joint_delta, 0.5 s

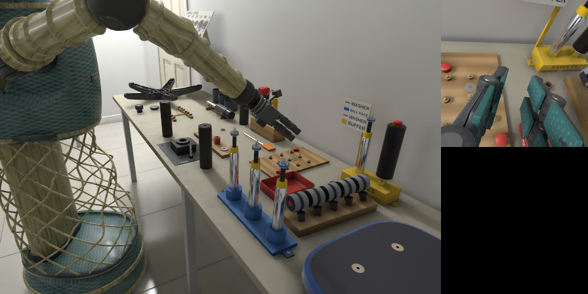R joints 111 32 45 99 37 36 97, 940 -135 168, 76 13 -63, 17 -99 0, 29. Torso joints 600. Base. Camera 755 -1142 561, -6 91 -42, 100 6 0

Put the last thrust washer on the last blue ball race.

R365448576402329464544500 B500500500
